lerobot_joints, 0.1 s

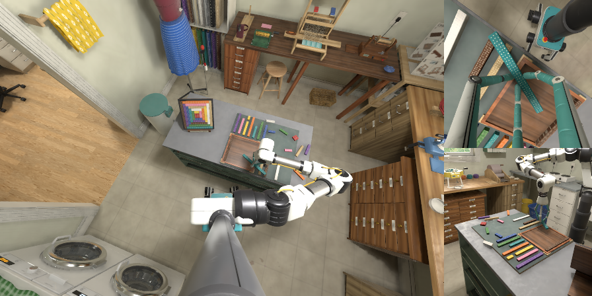R joints 43 70 -76 138 62 -81 -7, 323 -259 73, -9 4 -100, 27 96 2, 23, tips 0 -17 198, 18 10 199, -14 8 199. Torso joints 486. Base. Camera 31 -12 1165, 36 0 -93, -1 -100 -1
{"j1.pos": 42.7, "j2.pos": 70.5, "j3.pos": -76.2, "j4.pos": 138.2, "j5.pos": 61.9, "j6.pos": -80.8, "j7.pos": -6.5, "grip.pos": 13, "thumb_x.pos": 0.0, "thumb_y.pos": -17.1, "thumb_z.pos": 198.3, "index_x.pos": 17.6, "index_y.pos": 9.7, "index_z.pos": 199.4, "middle_x.pos": -14.0, "middle_y.pos": 7.6, "middle_z.pos": 198.6, "t1.pos": 485.6, "forward.pos": 0.0, "left.pos": 0.0, "turn_left.pos": 0.0}

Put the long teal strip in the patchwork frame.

{"j1.pos": 46.7, "j2.pos": 58.0, "j3.pos": -79.4, "j4.pos": 135.7, "j5.pos": 61.8, "j6.pos": -88.2, "j7.pos": -14.1, "grip.pos": 4, "thumb_x.pos": 0.0, "thumb_y.pos": -13.8, "thumb_z.pos": 197.4, "index_x.pos": 7.5, "index_y.pos": 4.8, "index_z.pos": 196.3, "middle_x.pos": -7.5, "middle_y.pos": 6.4, "middle_z.pos": 196.6, "t1.pos": 485.8, "forward.pos": 0.1, "left.pos": 0.1, "turn_left.pos": 0.0}
